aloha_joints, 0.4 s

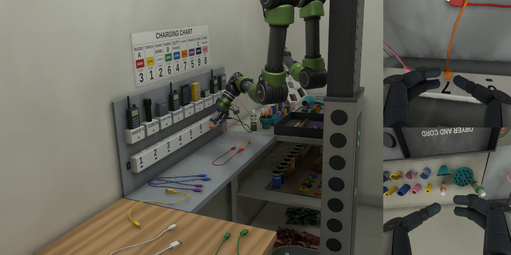R joints 44 -12 126 -20 -77 -131, 338 -489 218, 23 1 -97, 0 100 1, 21, tips 0 -19 129, 12 19 131, -12 19 131. L joints -45 5 90 -44 -98 -46, 480 -33 123, 44 -13 -89, 13 99 -7, 20, tips 0 19 129, 12 -19 130, -12 -18 130. Torso joints 816. Base. Camera -357 1669 646, 48 -83 -27, -87 -48 -6
[-0.794, 0.084, 1.566, -0.760, -1.714, -0.808, 0.16, 0.000, 0.019, 0.129, 0.012, -0.019, 0.130, -0.012, -0.018, 0.130, 0.767, -0.215, 2.199, -0.355, -1.349, -2.290, 0.16, 0.000, -0.019, 0.129, 0.012, 0.019, 0.131, -0.012, 0.019, 0.131, 0.816, 0.000, 0.000, 0.000]

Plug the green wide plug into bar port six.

[-0.811, 0.062, 1.596, -0.776, -1.713, -0.786, 0.16, 0.000, 0.019, 0.129, 0.012, -0.019, 0.130, -0.012, -0.019, 0.130, 0.766, -0.214, 2.197, -0.356, -1.349, -2.289, 0.17, 0.000, -0.019, 0.129, 0.012, 0.019, 0.130, -0.012, 0.019, 0.131, 0.816, 0.000, 0.000, 0.000]
